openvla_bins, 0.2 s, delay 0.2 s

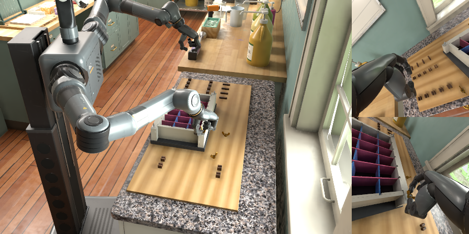R 110 61 1326, -1 83 55, 80 -32 50, 5, tips 17 29 107, 25 58 109, 6 44 63, -14 42 56. L 70 -333 1704, -1 83 55, -99 -7 9, 9, tips 17 -29 108, 25 -64 109, 6 -44 75, -13 -40 67. Base. Camera 874, 0 -84 -55

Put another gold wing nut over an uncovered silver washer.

128 119 122 128 128 128 22 128 129 128 128 128 128 128 128 131 128 127 131 128 128 128 128 128 128 24 128 128 128 128 128 128 128 128 128 128 128 128 128 128 128
